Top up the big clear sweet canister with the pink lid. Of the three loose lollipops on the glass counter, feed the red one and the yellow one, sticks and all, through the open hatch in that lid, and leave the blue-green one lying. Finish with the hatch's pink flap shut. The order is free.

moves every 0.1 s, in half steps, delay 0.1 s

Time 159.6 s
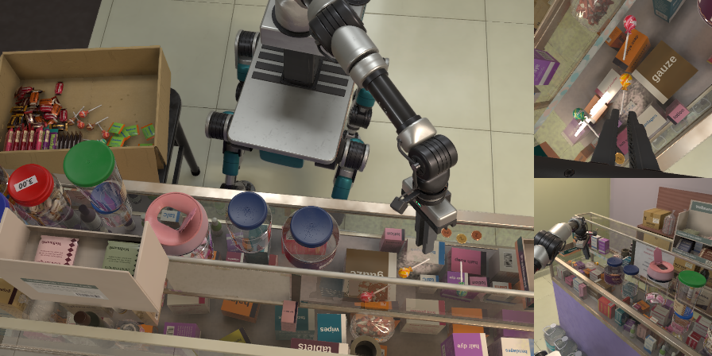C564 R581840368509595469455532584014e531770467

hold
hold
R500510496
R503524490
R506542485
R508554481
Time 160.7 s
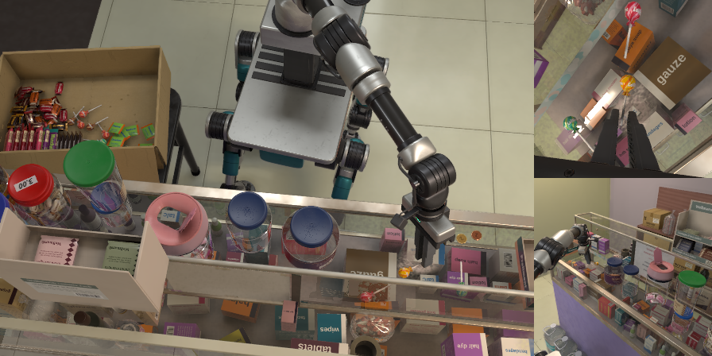C564 R582852363509595469456532584014e534779463

hold
hold
R500500500
hold
hold
R500500500500502500486
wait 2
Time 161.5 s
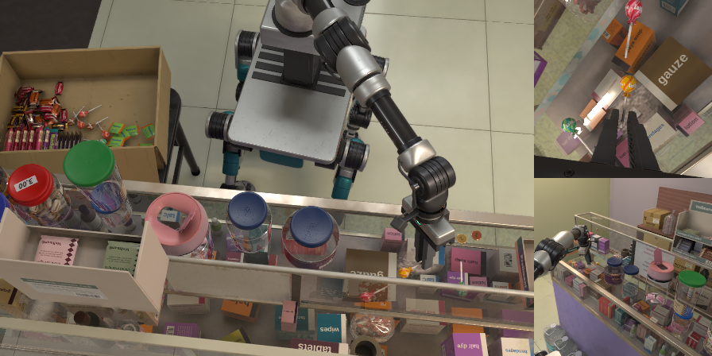C564 R582853363509595469456532584003e535780463

R500500500500500500500
R499494502
R497482505
R496462512
R495444518
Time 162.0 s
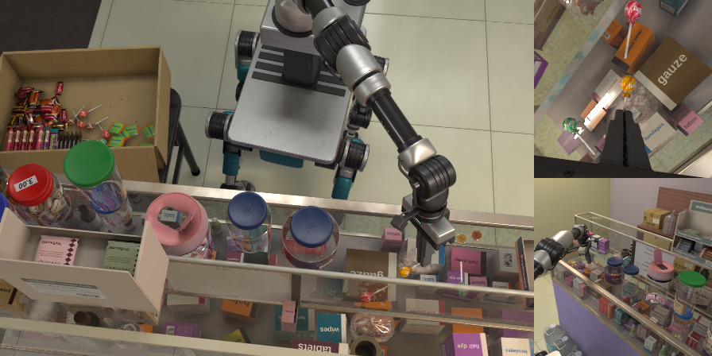C564 R582851364509595469456532584002e534778463

R494440520
R495448518
R498466512
R498482508
hold
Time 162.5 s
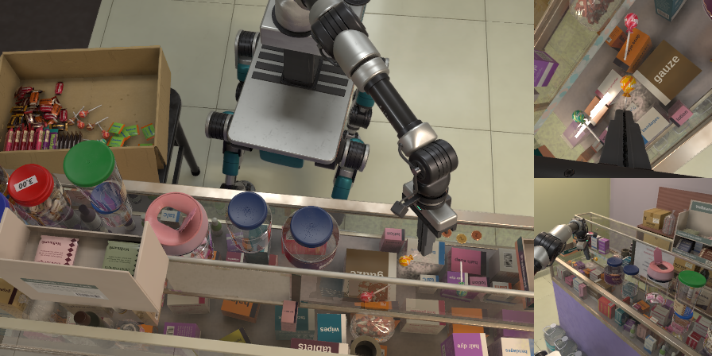C564 R581842367509595469456532584002e532771466

R499498502
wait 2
R497484505498504499500e489488503
R493464510496512498500
R481434519493522496500
R468410526490532497500
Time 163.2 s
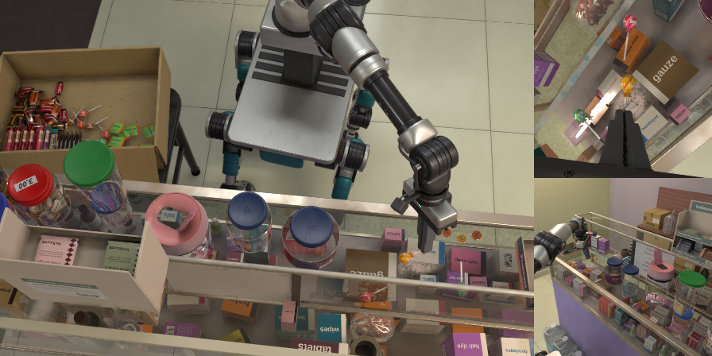C564 R580838368509594468459533585002e530767468

R453398529487540495500
R436394529486544492500
R420400525487546491500
R412406523485546490500
R404414519483546489500
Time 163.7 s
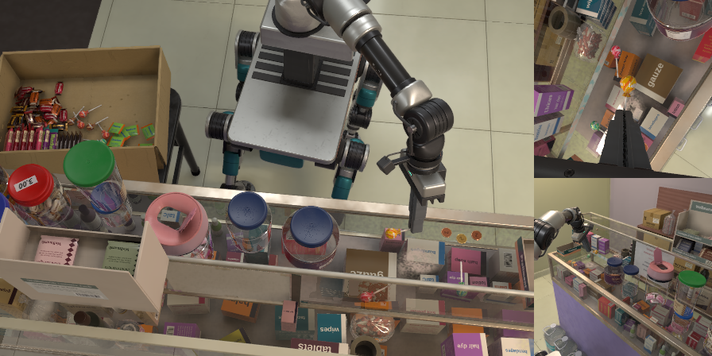C564 R569818373503590458486542589002e523748481

R400420517483544489500
R392426515482544488500
R390432511483544486500
R385436511481544485500
R382438509479542484500
